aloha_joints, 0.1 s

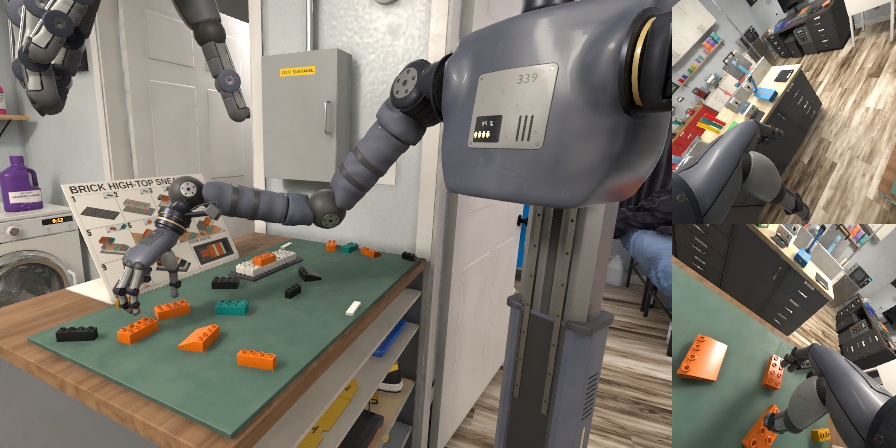R joints 19 34 6 78 52 -73 -38, 563 -424 66, -1 -1 -100, 90 43 -1, 71, tips 15 4 124, 24 90 126, 6 91 126, -10 40 66, -21 39 60. L joints 88 21 -65 91 54 -98 60, 607 53 398, 0 0 -100, -100 0 0, 96, tips 15 12 123, 21 -106 124, 4 -106 125, -13 -107 122, -28 -104 102. Torso joints 829. Base. Camera 651 352 371, -54 -82 -21, -84 54 2
[1.539, 0.369, -1.141, 1.595, 0.943, -1.705, 1.044, 1.00, 0.015, 0.012, 0.123, 0.021, -0.106, 0.124, 0.004, -0.106, 0.125, -0.013, -0.107, 0.122, -0.028, -0.104, 0.102, 0.334, 0.588, 0.098, 1.357, 0.904, -1.267, -0.663, 0.74, 0.015, 0.004, 0.124, 0.024, 0.090, 0.126, 0.006, 0.091, 0.126, -0.010, 0.040, 0.066, -0.021, 0.039, 0.060, 0.829, 0.000, 0.000, 0.000]

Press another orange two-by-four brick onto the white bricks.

[1.540, 0.369, -1.141, 1.598, 0.944, -1.707, 1.046, 1.00, 0.015, 0.012, 0.123, 0.021, -0.106, 0.124, 0.004, -0.106, 0.125, -0.013, -0.107, 0.122, -0.028, -0.104, 0.102, 0.449, 0.564, 0.026, 1.215, 0.952, -1.267, -0.819, 0.75, 0.015, 0.004, 0.124, 0.024, 0.090, 0.126, 0.006, 0.091, 0.126, -0.010, 0.040, 0.066, -0.021, 0.039, 0.060, 0.829, 0.000, 0.000, 0.000]
